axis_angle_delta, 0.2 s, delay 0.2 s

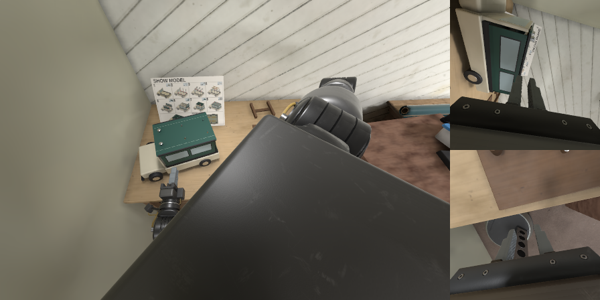R 13 -388 65, -1 0 -100, -74 -67 1, 36. L 413 -135 217, 67 -74 -7, 6 -3 100, 13. Base. Head -52 57. Camera 92 -55 788, 33 -42 -84, -79 -62 0

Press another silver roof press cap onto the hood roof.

right position: -0.8 -0.3 -0.4; rotation: 0.60 -0.79 -0.10 0.4
left position: 0.0 0.0 0.0
base: 0.0 0.0 0.0
head: 0.1 0.0
